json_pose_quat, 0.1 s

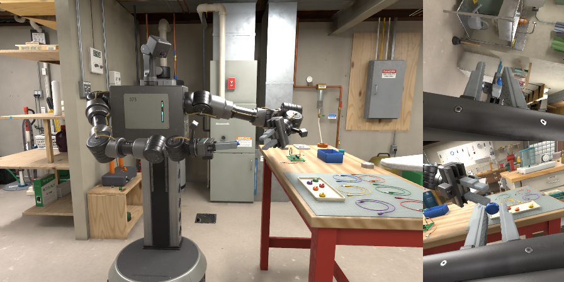R 460 406 986, 8 99 9, 100 -8 -1, 19. L 443 516 992, 72 -63 -29, 13 -29 95, 26. Camera 1358 374 1144, -99 -5 -16, -5 100 0
{"right": {"position": [0.460, 0.406, 0.986], "rotation": [0.502, -0.497, -0.458, -0.539], "gripper": 0.019}, "left": {"position": [0.443, 0.516, 0.992], "rotation": [0.524, 0.751, 0.285, 0.282], "gripper": 0.026}}

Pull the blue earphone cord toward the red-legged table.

{"right": {"gripper": 0.000}, "left": {"position": [0.434, 0.546, 0.986], "rotation": [0.448, 0.782, 0.318, 0.294]}}
